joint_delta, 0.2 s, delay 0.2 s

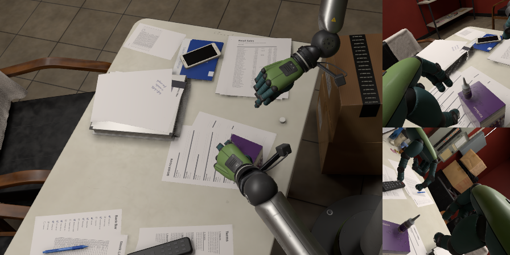R joints 107 16 -133 121 -20 -43 117, 462 102 1004, 42 38 -82, 33 78 53, 13, tips 15 27 125, 15 66 125, 6 43 74, -10 40 66, -21 39 60. L joints -6 68 -7 123 70 -35 21, 462 261 963, 13 -45 -89, -94 23 -25, 37, tips 15 -21 124, 23 -73 125, 6 -72 125, -10 -41 66, -22 -39 59. Camera 171 766 1998, 36 -43 -83, -87 -47 -14

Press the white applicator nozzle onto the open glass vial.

done
